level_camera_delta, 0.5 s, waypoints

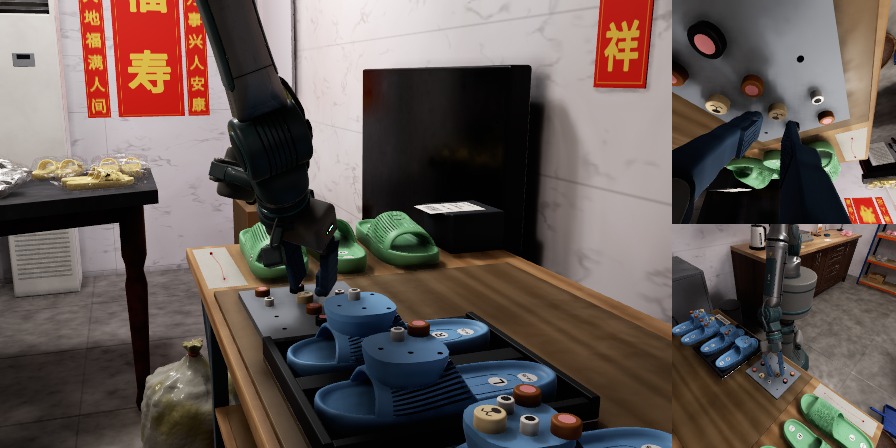R -49 271 888, 10 81 58, -89 -19 41, 28. Camera 322, 0 22 98, 100 0 0

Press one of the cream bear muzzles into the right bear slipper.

R500512500501500500496
